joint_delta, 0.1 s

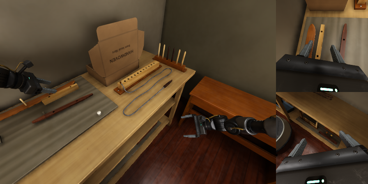R joints 59 55 -117 71 8 36 -150, 517 -357 616, 32 76 -57, 93 -12 36, 110. L joints 74 60 -61 86 -64 0 -125, 654 398 913, 54 -39 -74, -77 -59 -24, 60. Torso joints 630. Base. Camera 131 -8 1331, 72 -8 -69, -10 -99 0

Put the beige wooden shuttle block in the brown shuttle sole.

R500501500501500499500500 L499500500501501500500500 B500500498
